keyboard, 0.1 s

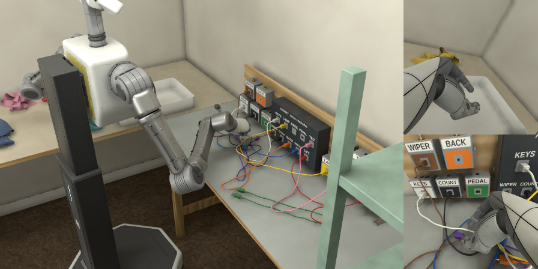R 117 1053 1762, -16 78 61, 97 0 26, 12, tips 15 31 134, 16 71 136, 7 47 80, -11 44 71. L -363 935 2119, 82 51 27, 31 0 -95, 13, tips 15 -30 134, 16 -71 135, 7 -47 80, -11 -43 71. Base. Camera 1916, -2 52 86, 100 4 0

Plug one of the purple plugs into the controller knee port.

R> a6 f4 w7 k1 e3
